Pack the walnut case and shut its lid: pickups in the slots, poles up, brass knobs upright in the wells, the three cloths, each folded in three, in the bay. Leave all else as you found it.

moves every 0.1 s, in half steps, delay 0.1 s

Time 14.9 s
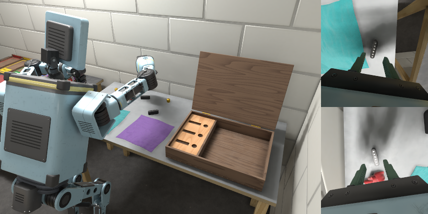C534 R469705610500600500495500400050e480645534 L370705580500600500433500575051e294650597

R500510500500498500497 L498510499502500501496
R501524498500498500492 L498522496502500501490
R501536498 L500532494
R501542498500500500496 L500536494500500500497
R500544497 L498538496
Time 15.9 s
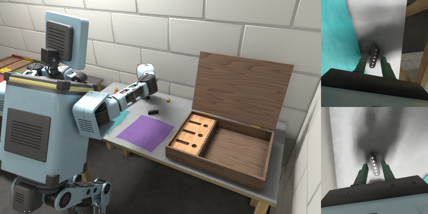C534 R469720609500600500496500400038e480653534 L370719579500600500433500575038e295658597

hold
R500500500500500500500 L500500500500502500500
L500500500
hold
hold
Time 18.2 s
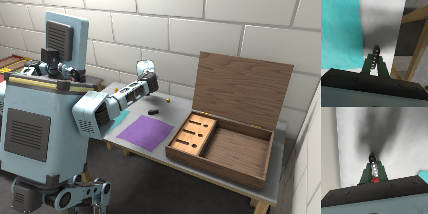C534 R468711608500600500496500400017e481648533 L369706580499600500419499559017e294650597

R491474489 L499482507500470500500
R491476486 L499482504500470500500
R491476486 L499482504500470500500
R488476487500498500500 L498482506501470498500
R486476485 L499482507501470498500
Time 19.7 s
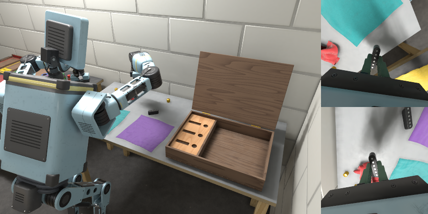C534 R459692597500600500500500400017e486638525 L368691585500600500403500477017e292642595

R491480486500498500500 L499486504500474500500
R491484489 L499486504500478500500
R492488491 L499488504500484500500
R494490495 L500492503500488500500
R495492496 L500494503500490500500
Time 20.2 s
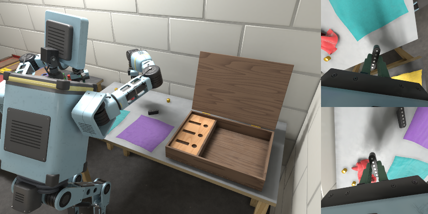C534 R456688595500600500500500400017e487636524 L368688586500600500409500460017e291640595

hold
hold
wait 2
B500497498
B500494496
B500491494
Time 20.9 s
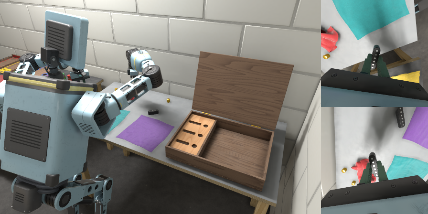C534 R457688594500600500500500400017e488636523 L369688586500600500409500458017e293640595

B500488492
R501498498 B500484490
B500481488
B500479486
B500477484
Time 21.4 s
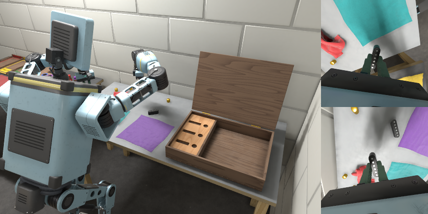C534 R469688587500600500496500400017e499636514 L381688583500600500408500461017e306640594

B500474483
B500472482
B500470480
R500500500 B500467478
B500466478
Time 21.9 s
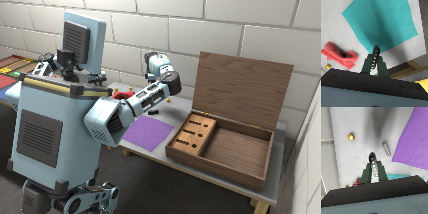C534 R491688574500600500489500401017e516636498 L402688576500600500405500468017e330640592

B499465477
B499463476
B500462475
B500461474
B499461474
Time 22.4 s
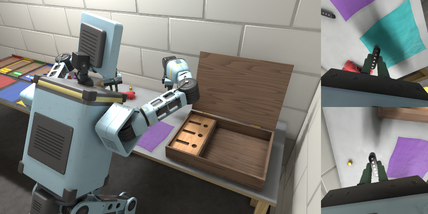C534 R518688554500600500480500402017e536636476 L430688564500600500403500476017e360640587

B499461474
B500460474
B500460474
B500461475
B499462475
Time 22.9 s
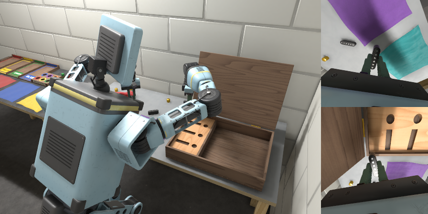C534 R545688530500600500471500404017e555636451 L458688548500600500401500486017e391640578

B499463475
B499465476
B500466478
B500468479
B500469479
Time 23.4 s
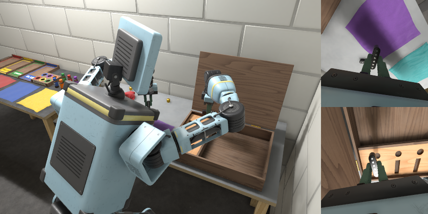C534 R565688508500600500463500407017e567636431 L480688533500600500400500494017e412640570

B500471481
B500474483
B500476484
B500478486
B500481488
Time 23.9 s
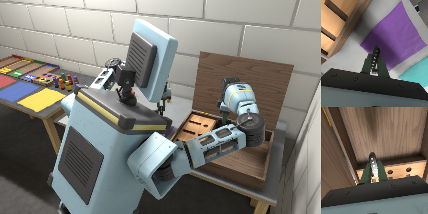C534 R582688487500600500456500410017e580636408 L500688518500600500400500502017e436640559

B500485490
B500487491
B500490493
B500493496
B500497498
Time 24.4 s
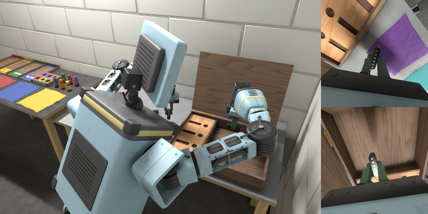C534 R589688476500600500453500412017e584636399 L508688511500600500400500505017e445640555

hold
hold
hold
hold
L502500494500496500500
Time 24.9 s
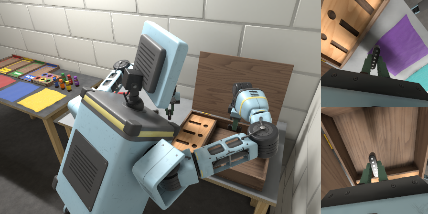C534 R590688476500600500453500412017e584636399 L508688511500600500400500505017e445640555

L505500491500492500500
L507502485500486500500
L510502479500482500500
L512502474500476500500
L515502471500472500500
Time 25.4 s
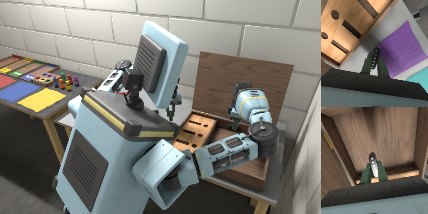C534 R590688476500600500453500412017e584636399 L510688508500600500400500496017e448639553

L516504466500470500500
L517504465500470500500
L516504466500470500500
L516504466500470500500
L516504466498470499500
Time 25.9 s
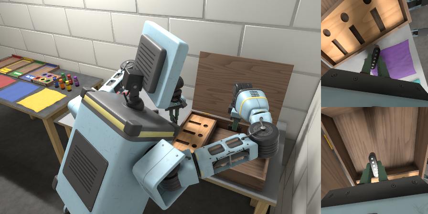C534 R590688476500600500453500412017e584636399 L514689498500600500406500466017e458638549

L516504466498470499500
L516504469500470500500e527486481
L518502468500470500500
L516502466501470498500
L516504466500470500500
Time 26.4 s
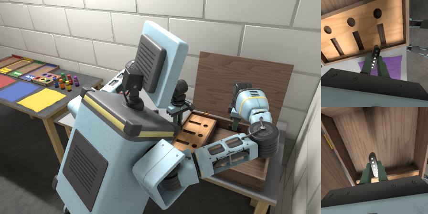C534 R590688476500600500453500412017e584636399 L519690489500600500420500441017e465636544

L516504466500470500500
L515504468500470500500
L515510471500470500500
L514516475498472499500
L510518479498476499500
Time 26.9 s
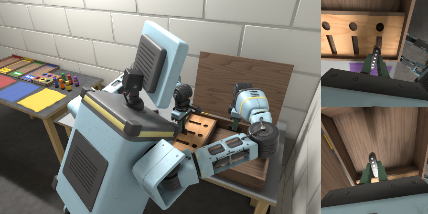C534 R590688476500600500453500412017e584636399 L523693480500600500439500420017e473635538

L507518485500480500500
L506516490500484500500
L504510493500488500500
L501504496
hold
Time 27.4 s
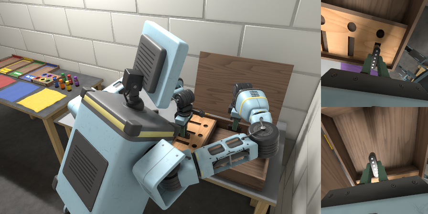C534 R590688476500600500453500412017e584636399 L525697477500600500453500412017e475637536

hold
L497508497
L495518496500498500500
L493526496
L493528496500498500500
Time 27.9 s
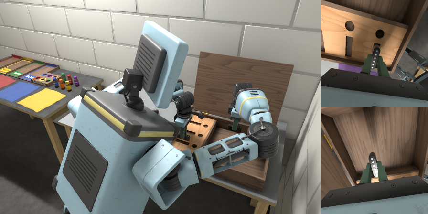C534 R590688476500600500453500412017e584636399 L524700476500600500454500411017e475638536

L497526497500498500500
L498522499
L500512500
hold
L500500500
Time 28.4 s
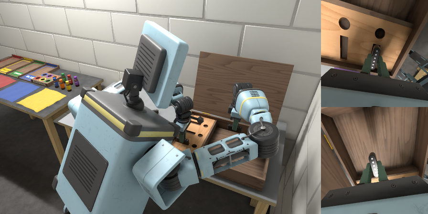C534 R590688476500600500453500412017e584636399 L523705476500600500454500411017e476641537

hold
hold
L500504500
L499508502
L500500500
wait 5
L499498502
L499498504501502498500
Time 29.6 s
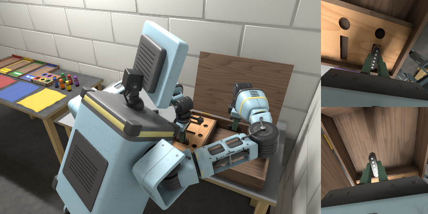C534 R590688476500600500453500412017e584636399 L523705476500600500454500411017e476641537

hold
L500498503500502500500
hold
hold
hold
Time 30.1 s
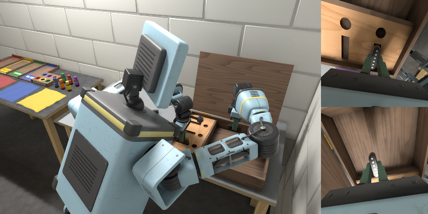C534 R590688476500600500453500412017e584636399 L523704477500600500453500412017e475641537

L500502500
L500504500
L500508500
L498510499500502500500
L500510497
L501510498
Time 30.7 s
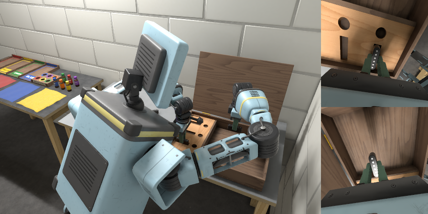C534 R590688476500600500453500412017e584636399 L523707476500600500452500412017e476642537

L500510500
L500508500
L500500500
hold
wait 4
L500500500500500500523
